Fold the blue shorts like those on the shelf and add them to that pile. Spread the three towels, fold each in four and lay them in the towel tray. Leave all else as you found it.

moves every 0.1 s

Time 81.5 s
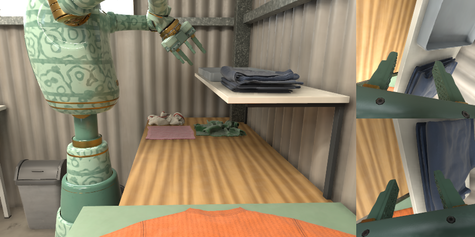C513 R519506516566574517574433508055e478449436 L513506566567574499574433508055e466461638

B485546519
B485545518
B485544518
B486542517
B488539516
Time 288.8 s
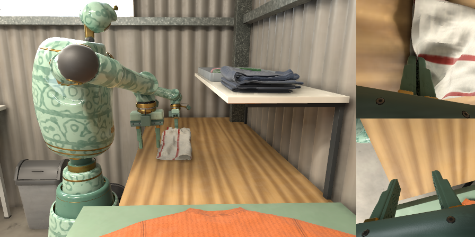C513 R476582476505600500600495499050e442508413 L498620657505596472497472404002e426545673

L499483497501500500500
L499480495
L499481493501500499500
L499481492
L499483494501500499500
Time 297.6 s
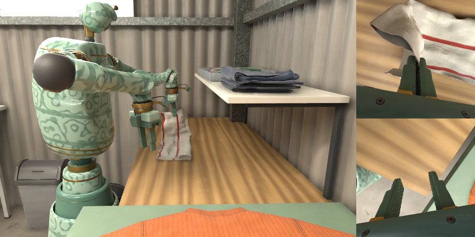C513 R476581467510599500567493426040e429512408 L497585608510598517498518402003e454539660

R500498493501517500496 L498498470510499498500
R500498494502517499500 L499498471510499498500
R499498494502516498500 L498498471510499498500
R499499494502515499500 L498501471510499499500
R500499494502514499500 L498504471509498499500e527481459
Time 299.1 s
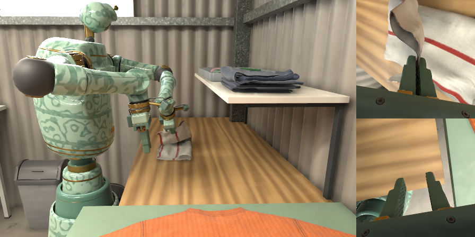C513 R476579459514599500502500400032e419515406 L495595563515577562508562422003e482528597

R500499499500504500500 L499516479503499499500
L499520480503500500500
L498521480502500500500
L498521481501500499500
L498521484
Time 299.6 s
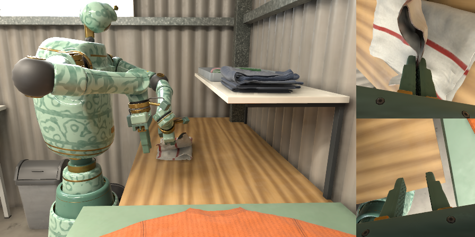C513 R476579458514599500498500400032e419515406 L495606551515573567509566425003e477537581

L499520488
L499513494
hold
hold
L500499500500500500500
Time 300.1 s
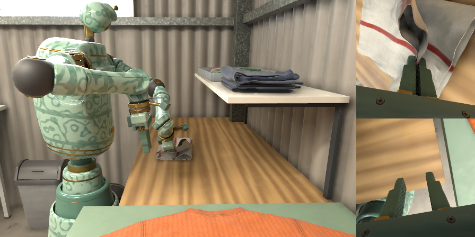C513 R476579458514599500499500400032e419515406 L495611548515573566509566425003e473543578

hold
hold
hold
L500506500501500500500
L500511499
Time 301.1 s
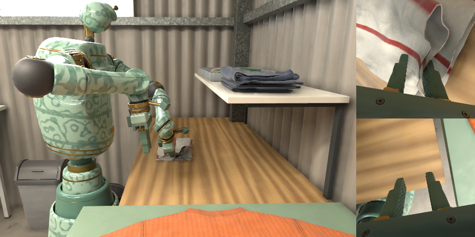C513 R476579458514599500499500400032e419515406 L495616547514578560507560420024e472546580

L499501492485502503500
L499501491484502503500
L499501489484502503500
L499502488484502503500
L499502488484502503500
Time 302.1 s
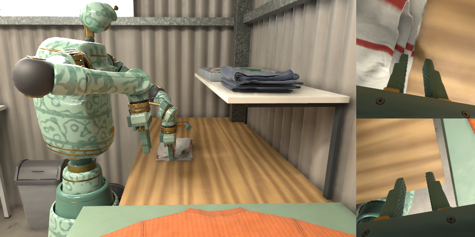C513 R476579458514599500499500400032e419515406 L494617534507599509497509400024e473554599

L500496487494500500503
L500490493497500499500
L500485499498501499503
L501482502
L501484502499500499500
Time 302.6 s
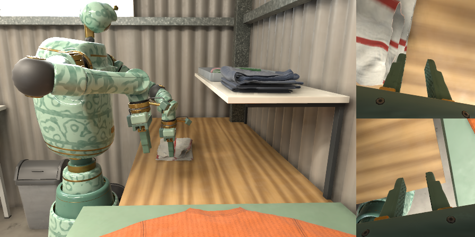C513 R476579458514599500499500400032e419515406 L495610531508600503497504400030e474552600

L500490501
hold
hold
hold
L507495508499500501500
L515490516498500501500
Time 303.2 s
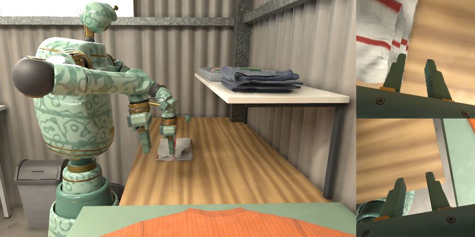C513 R476579458514599500499500400032e419515406 L496608533509600503497503400030e475550602

L518488519498500501500
L518489518498500501500
L518495516499500502500
L518502514500500502500
L518505513500500502500
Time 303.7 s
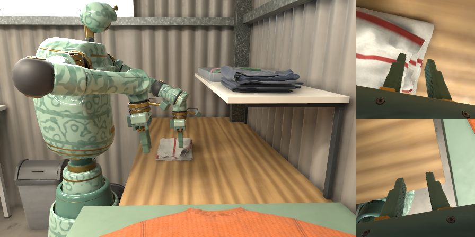C513 R476579458514599500499500400032e419515406 L506605542505600500496500400030e476548610

L517507512500500502500
L511511507
L504516502
L501519500
L501520500
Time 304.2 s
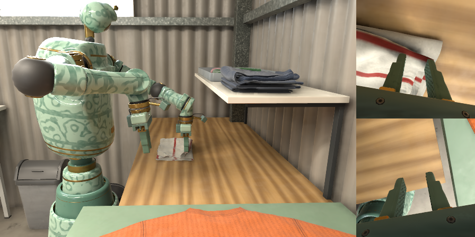C513 R476579458514599500499500400032e419515406 L511612545503600500496500400030e474551609

L500519500
L499517500
L500511500
hold
hold
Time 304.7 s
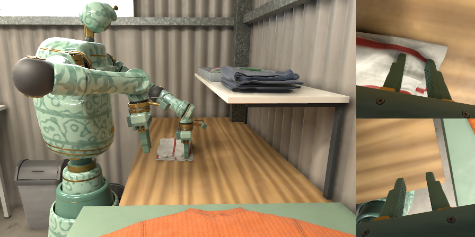C513 R476579458514599500499500400032e419515406 L511619545504600500496500400030e473554607

hold
L498483501500500499504
L497467505500500498509
L494467516499500498500
L491475529498500499506
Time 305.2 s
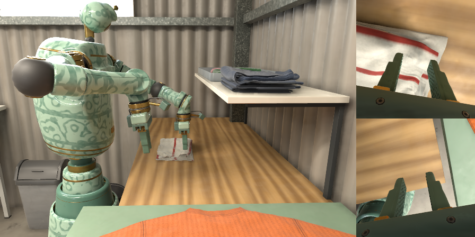C513 R476579458514599500499500400032e419515406 L509608550506600499496499400045e474550614

L491479535498500499500e494495541
L491480535498500499505
L490481535498500499500
L490482535498500499503
L490490536498500500500
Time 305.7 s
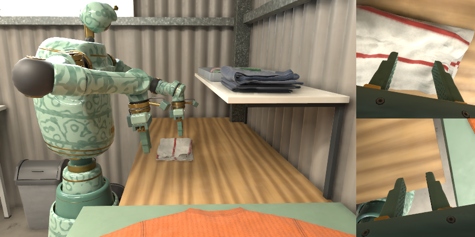C513 R476579458514599500499500400032e419515406 L504598569509599494496494400053e469546636

L491499536497500501503
L492503536497500501500
L492503535498500500503
L492503535498500500500
L491504535497500501503
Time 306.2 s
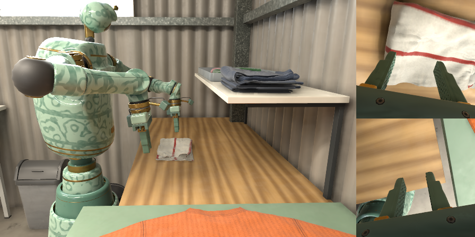C513 R476579458514599500499500400032e419515406 L500600589509599489496489401062e457546654

L492504535497501500500
L492504533498501500500
L495502520
hold
L500500500
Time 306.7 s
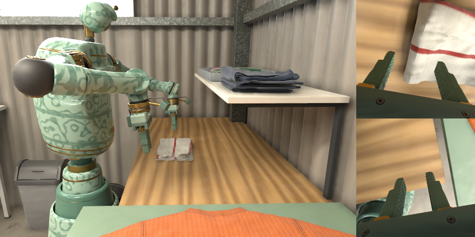C513 R476579458514599500499500400032e419515406 L497601599508599486495487401062e447544664

hold
L499501500
L499511498501500501500
L500521496503500502497
L501525496505501502500
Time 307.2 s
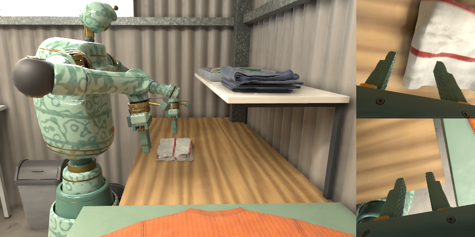C513 R476579458514599500499500400032e419515406 L497608598506599489495490401059e448546662

L500525496505501501500
L499523497
L500521499
L500517500500500500500
L500512500
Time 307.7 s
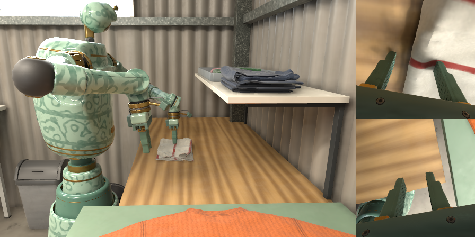C513 R476579458514599500499500400032e419515406 L497619598505600493494493400059e449552657

L499506500
hold
hold
L499502498499500500494
L499502496498500500486
L499502494
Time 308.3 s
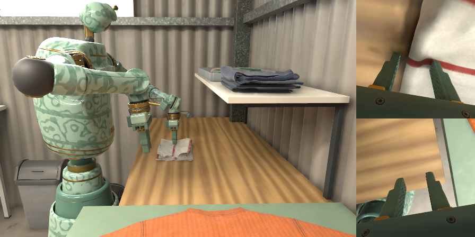C513 R476579458514599500499500400032e419515406 L497620598505600493494494400047e449553657

L499501493497500501491
L499501492
L500501494497500500492
L500501494496500500500
L500501494496500500490
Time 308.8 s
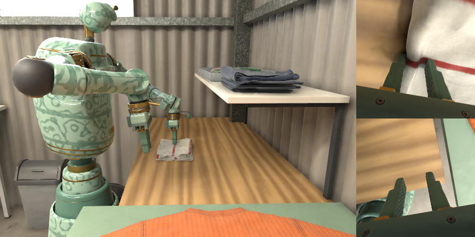C513 R476579458514599500499500400032e419515406 L497620595504599489494490401031e449553656

L500501494496500500490
L500501494495500500493
L500501494494500500500
L500500495493500500492
L500501494491500500492
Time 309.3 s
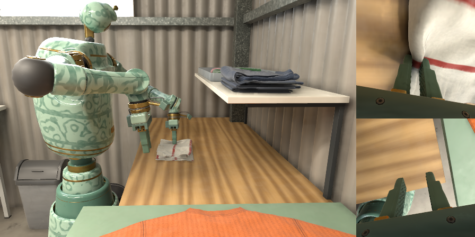C513 R476579458514599500499500400032e419515406 L497620592504598481494481402013e447554657

L500501495489501500494
L500501495492501500493
L501502497497500500494
hold
hold
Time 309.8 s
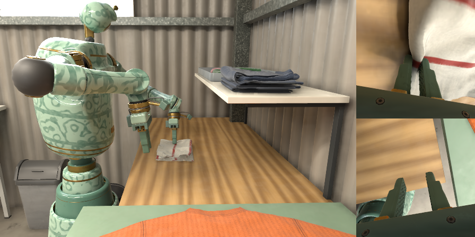C513 R476579458514599500499500400032e419515406 L497619592503596472494472404012e445554659

hold
hold
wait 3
L500492495
L500483493
L500477494501500499500
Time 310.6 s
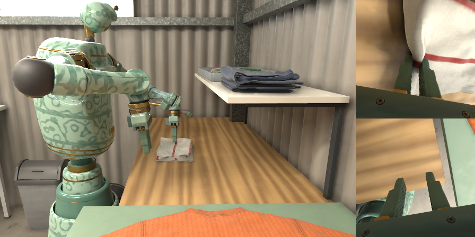C513 R477579458514599500498500400032e419515406 L497615590504596471494471405012e446553659

L499477493502500499500
L499477492502500499500
L499477492502500499500
L499477491503500499500
L499478490503500499500
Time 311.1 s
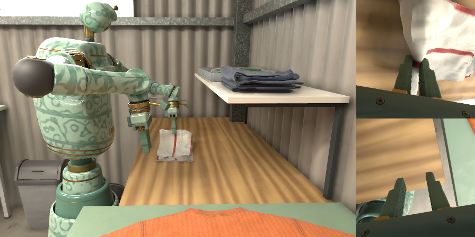C513 R476579458514599500499500400032e419515406 L497603586506597475493475403012e450548658

L499478490503500500500
L499477491503500500500
L499477490503500499500
L499479491503500499500
L499487494
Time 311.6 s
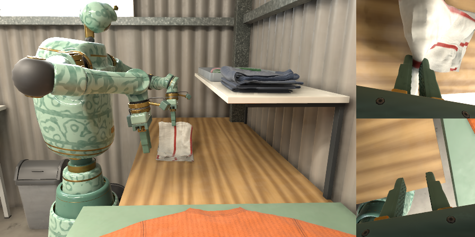C513 R476579458514599500499500400032e419515406 L497591580508598480493481402012e458542655

hold
hold
hold
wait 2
L499490494502500499500
L499480488504500499500
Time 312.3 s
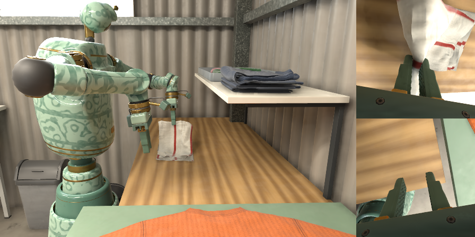C513 R476579459514599500499500400032e419515406 L496588579508598481493482402012e460541654

L499477485504500499500
L498478485504499499500
L498478485504499499500
L499477485504499499500
L499476487503497500500
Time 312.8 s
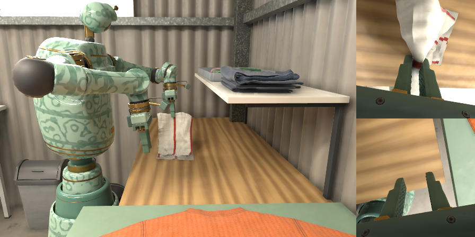C513 R476579458514599500499500400032e419515406 L496577571510599488494489401012e470531645

L499475490502495499500e511481487
L500476491502493499500
L500476491502493499500
L500475491503493499500
L500475492502492498500
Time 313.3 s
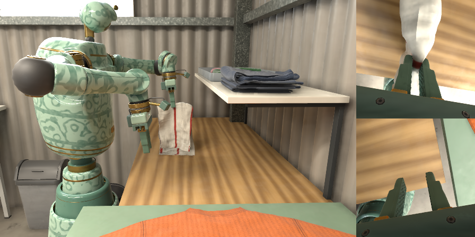C513 R477579458514599500499500400032e419515406 L496562565513599495506494400012e475519638

L500479495501489498500
L500482500499485498500
L501483502498483498500
L501483502499483498500
L501483502499483497500
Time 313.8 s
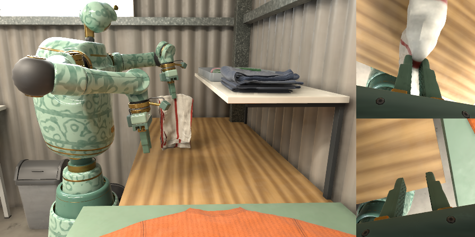C513 R476579458514599500499500400032e419515406 L496553564517598497530492405012e476506637

L501483502499483497500
L501484504497483497500
L502485506496483496500
L503485508496483496500
L503485508496483496500
